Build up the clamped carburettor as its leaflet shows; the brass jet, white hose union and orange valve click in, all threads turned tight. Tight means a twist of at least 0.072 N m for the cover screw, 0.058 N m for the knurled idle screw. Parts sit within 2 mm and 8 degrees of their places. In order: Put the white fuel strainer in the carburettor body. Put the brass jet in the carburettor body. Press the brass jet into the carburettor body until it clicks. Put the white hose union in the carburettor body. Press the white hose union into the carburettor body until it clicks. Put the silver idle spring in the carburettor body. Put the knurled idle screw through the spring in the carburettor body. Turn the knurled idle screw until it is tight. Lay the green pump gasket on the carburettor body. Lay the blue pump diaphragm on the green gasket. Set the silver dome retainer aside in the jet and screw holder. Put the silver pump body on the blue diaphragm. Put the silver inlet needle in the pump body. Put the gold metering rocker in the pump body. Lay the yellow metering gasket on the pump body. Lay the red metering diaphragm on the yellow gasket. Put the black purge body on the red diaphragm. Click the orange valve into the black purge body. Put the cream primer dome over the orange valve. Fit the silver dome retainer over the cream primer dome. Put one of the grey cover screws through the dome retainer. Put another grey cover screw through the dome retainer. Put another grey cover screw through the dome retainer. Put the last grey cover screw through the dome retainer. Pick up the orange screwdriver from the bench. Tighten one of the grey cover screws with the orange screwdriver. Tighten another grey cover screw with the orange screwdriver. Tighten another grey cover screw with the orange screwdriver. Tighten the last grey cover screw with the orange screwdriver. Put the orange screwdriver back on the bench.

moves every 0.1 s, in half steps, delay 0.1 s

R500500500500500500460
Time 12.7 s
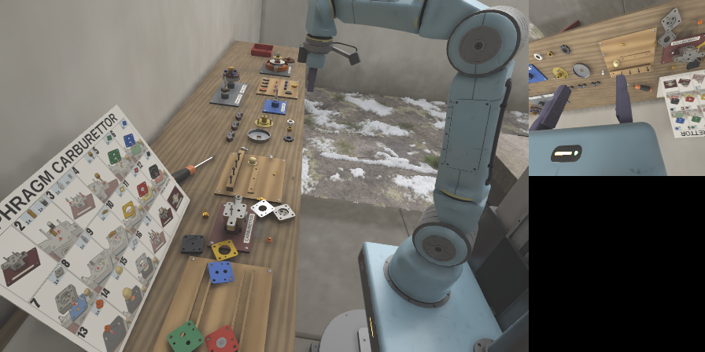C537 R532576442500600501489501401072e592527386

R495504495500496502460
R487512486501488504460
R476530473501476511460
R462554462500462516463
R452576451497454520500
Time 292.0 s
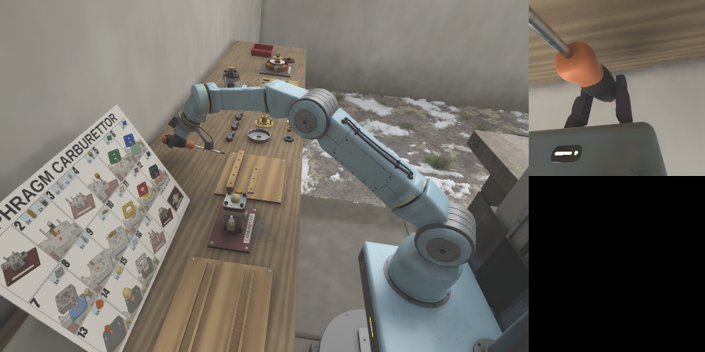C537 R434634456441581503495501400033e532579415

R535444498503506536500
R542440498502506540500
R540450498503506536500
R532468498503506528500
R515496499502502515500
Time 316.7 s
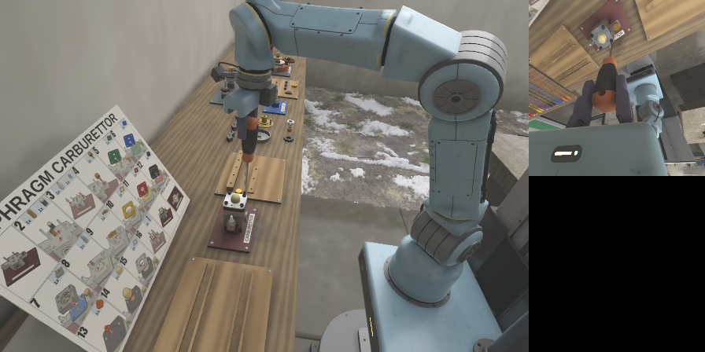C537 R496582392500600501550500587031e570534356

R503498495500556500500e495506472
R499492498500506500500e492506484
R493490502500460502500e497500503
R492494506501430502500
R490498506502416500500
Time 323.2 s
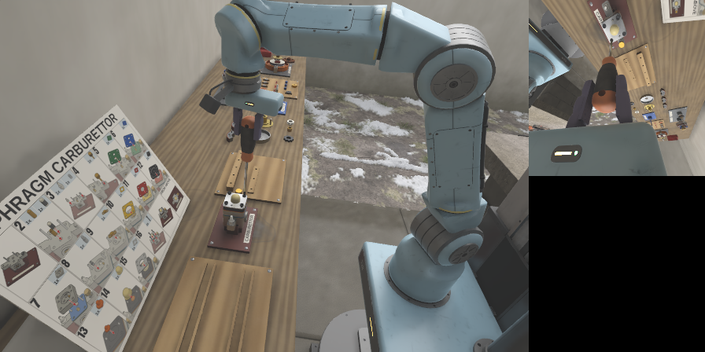C537 R491582389500600501410500543031e569533365

R507508512500612502500
R510508509500610500500
R511508507500610500500
R511508505500610500500
R512508501502612500500
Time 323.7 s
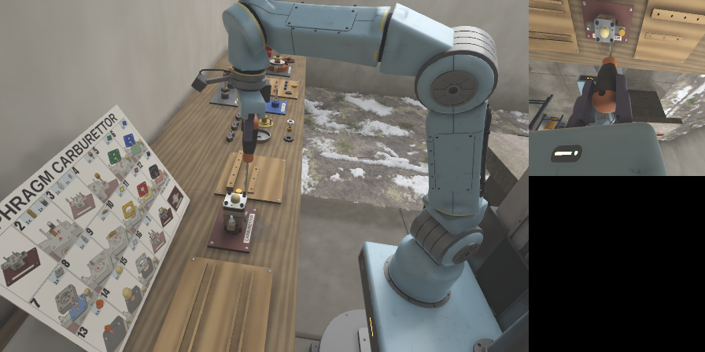C537 R494582392500600500489500599031e569533361

R513508497502606500500e504502466
R509508496502588500500
R507508496500572500500
R505508495500564500500
R505506495500552500500e494510468
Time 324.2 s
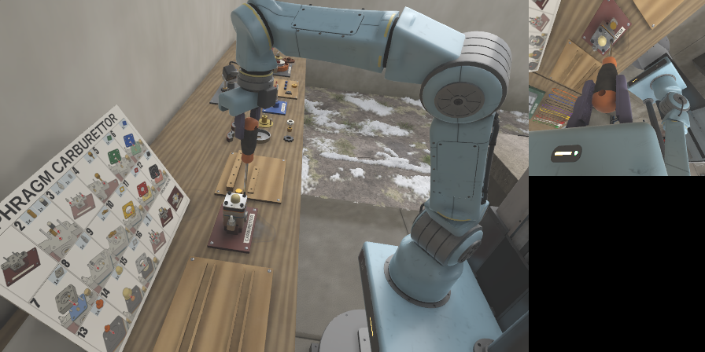C537 R497582392500600500568500573031e570534355

R501498496502528500500
R498492500502496500500e492506484
R495490503500458502500e496500501
R491494504500430500500
R488498505502416500500
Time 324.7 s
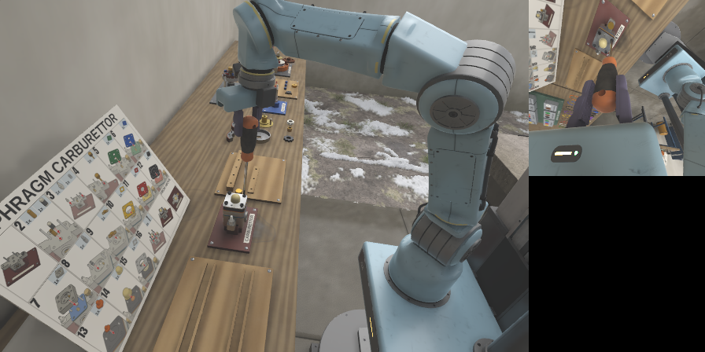C537 R497581391500600501574500567031e568535351

R486500505500400500500
R487500501500392500500
R484500498500390500500
R485498494500392500500
R487500493500390500500
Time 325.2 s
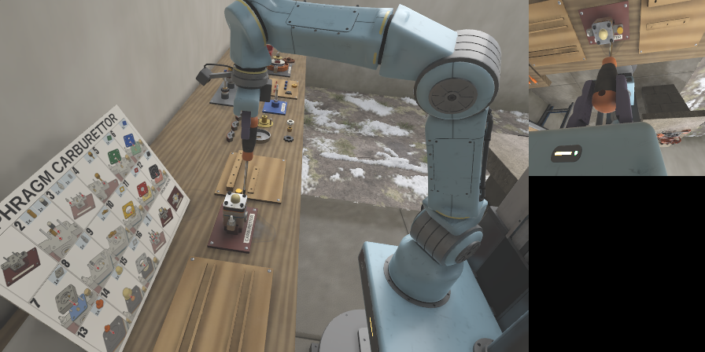C537 R494581392500600501491499600031e569534359

R490498489500390500500
R493498488500390500500
R493500486500392500500
R498502485500392500500
R500500484502394500500
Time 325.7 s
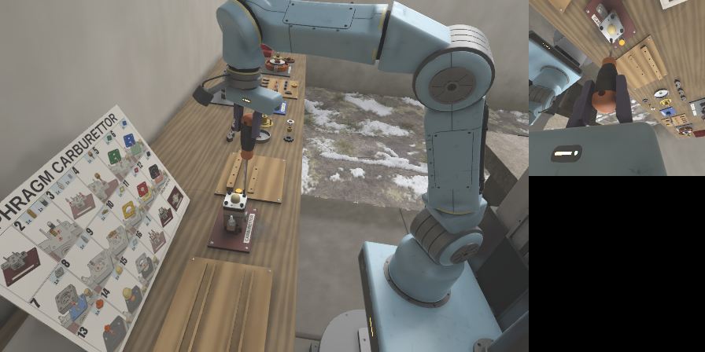C537 R491580389499600501410499544031e569533364

R503500486502394500500
R505500487500392498500
R507502489500404498500
R504510493500446500500
R502514499
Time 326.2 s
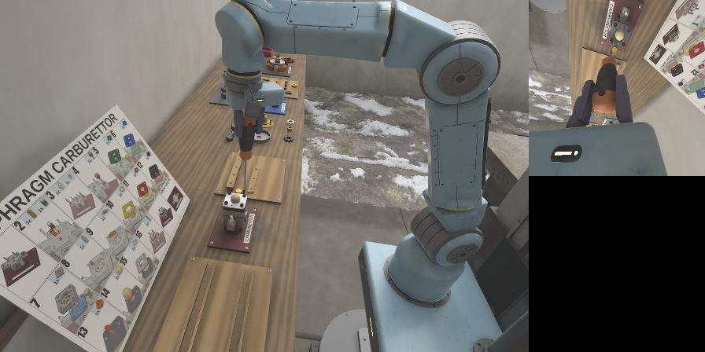C537 R492581385500600501413500450031e572532367

R500514500
hold
hold
R498508500
R498502500
R500496498
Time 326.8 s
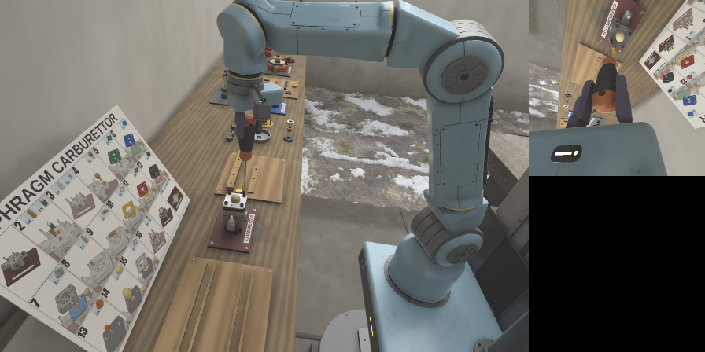C537 R492581385499600501418500443031e572532368

R503492497
R503492497502500500500
hold
hold
hold
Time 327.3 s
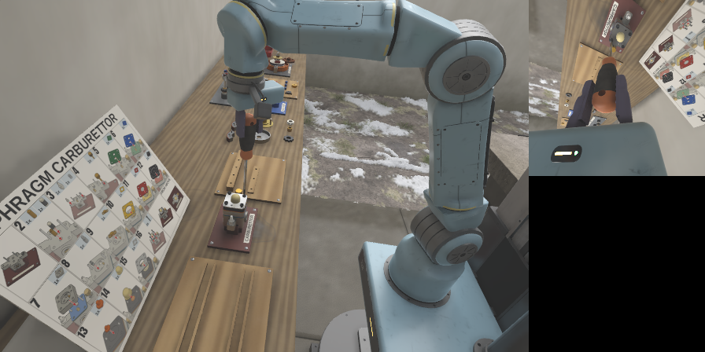C537 R492580385500600502418501443031e573531367

R500502500
R500504500
R500510500
R500512500
R500508500
R500504500
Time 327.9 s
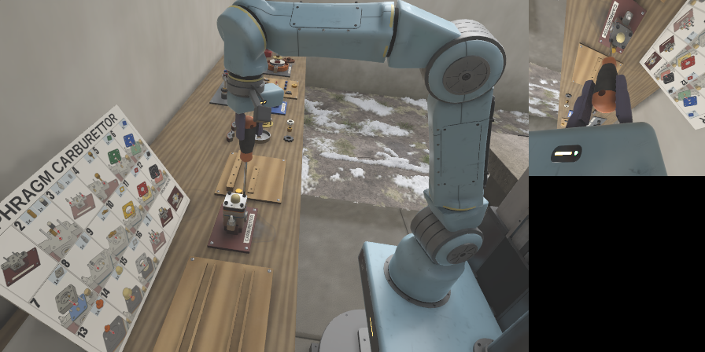C537 R492582385500600502417501444031e573531367

hold
hold
R497504503498526500500
R495504505498554500500
R492504506500564500500
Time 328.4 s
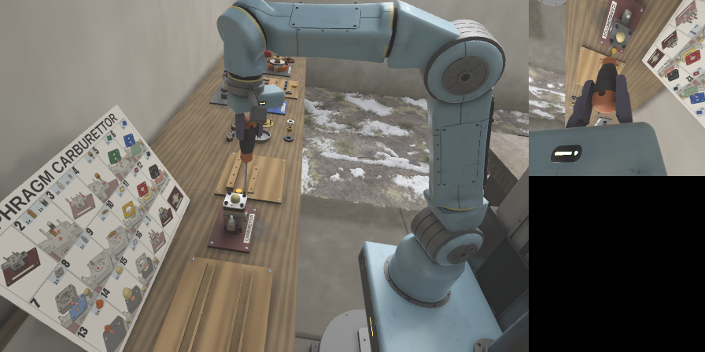C537 R492582385500600501411500455031e572532367

R494502507500564500500
R494502507498560501500
R496502507498554501500
R497502505500550502500
R497502505500550502500
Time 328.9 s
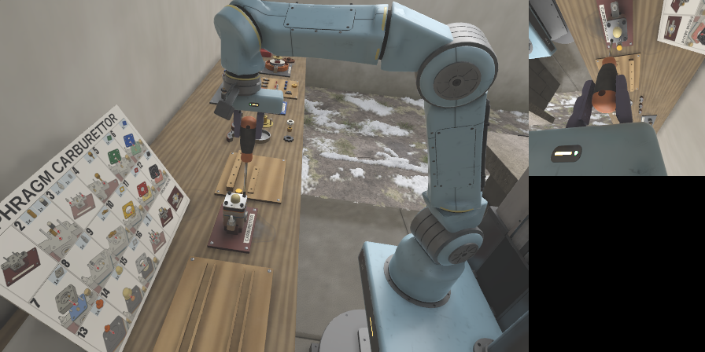C537 R491582387500600501400500507031e570533366

R498502508500550502500
R498502508500548502500e495504488
R498502508500548502500
R499502506500550502500
R500502508500550502500
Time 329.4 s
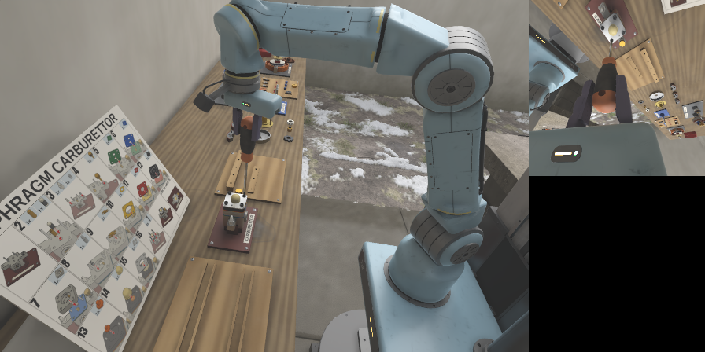C537 R491582389501600501414500550031e568534363

R500502506500550502500
R500502506500550502500
R502502507501550502500
R502502507501548504500
R502502507499548504500
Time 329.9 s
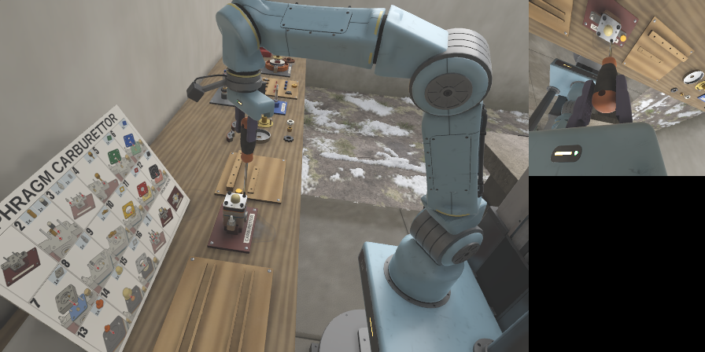C537 R492582391501600501445499583031e568534362

R502502507500550502500
R505502505501550502500
R505502503501550502500
R505502505501548502500
R505502505502548500500
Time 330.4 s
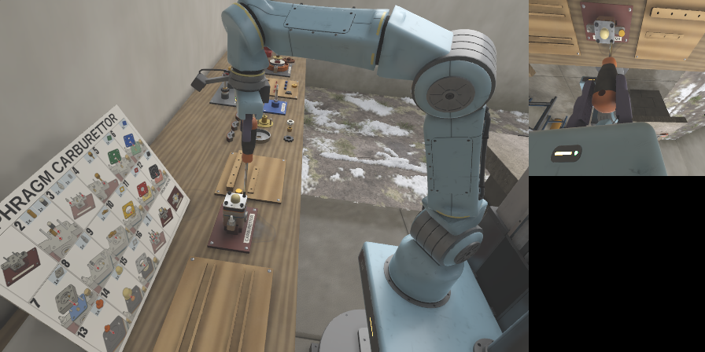C537 R493582392500600501488499599031e568534360

R505502503502550500500
R505502503501550502500
R506502501502548500500
R506502501502548500500
R498500500500490500500
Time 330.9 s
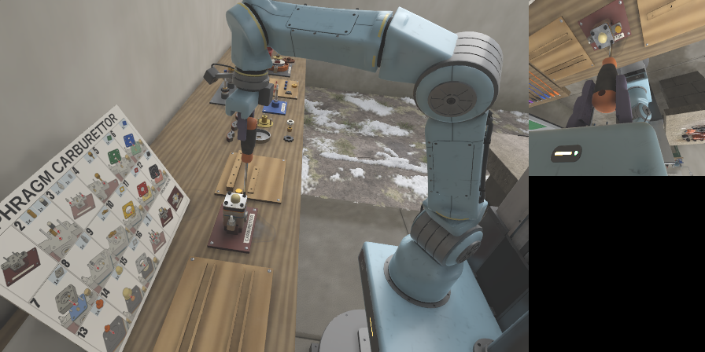C537 R495582392500600501530499595031e568534357

hold
hold
hold
R500500500
R502500500498508500500
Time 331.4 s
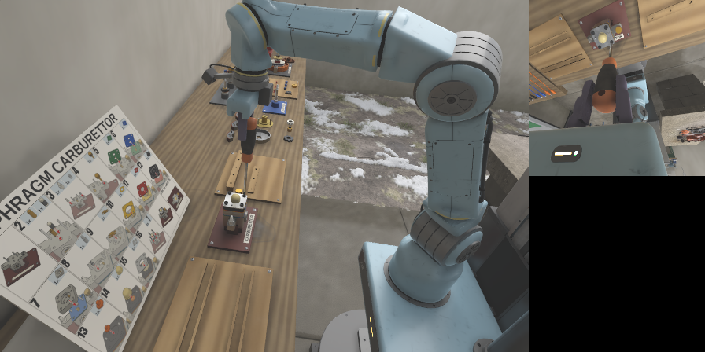C537 R494582392500600501522499597031e569534357

R506502500500534500500
R509502498500548498500
R506502500500530498500
hold
R502502500500508500500
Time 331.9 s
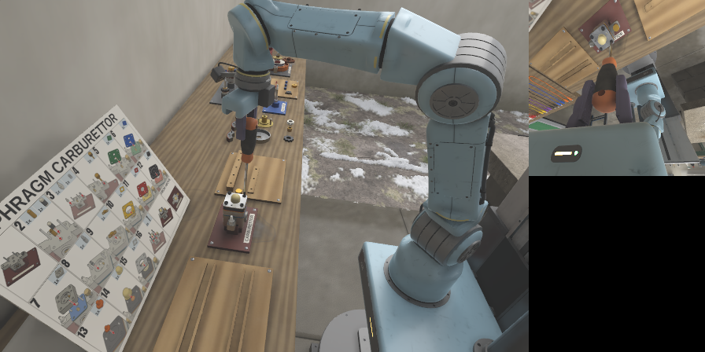C537 R495582392500600501543499590031e569534355

hold
hold
R498492501499490498500
R496484501500476498500
R494484500500474500500
